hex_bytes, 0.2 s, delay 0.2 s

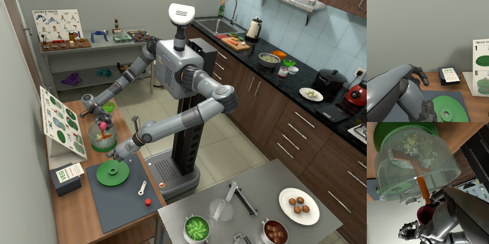R -341 916 946, 26 -24 -93, 84 54 10, 32, tips 16 20 124, 26 71 125, 6 67 125, -14 42 56. L -209 865 712, -38 88 30, 62 0 78, 21, tips 17 -20 107, 26 -72 109, 6 -44 75, -13 -40 66. Base. Camera 1892, 8 66 75, 99 -12 0

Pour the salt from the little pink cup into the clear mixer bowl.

8008008007EB80D7FFD23800800800800800800800800800800800800800800800800800800C7D800800800800800800800800800800800800800800800
